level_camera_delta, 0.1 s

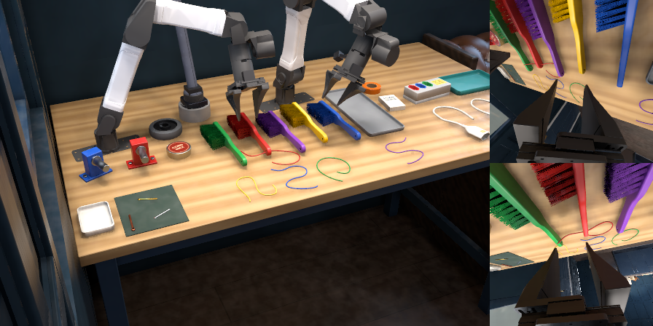R -4 699 1328, 17 85 -50, 95 -2 30, 48. L 237 673 1375, -45 85 -28, 89 44 -7, 46. Camera 1647, -1 54 84, 100 2 0

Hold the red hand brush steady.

R514510518497500499500 L480508477493532497500
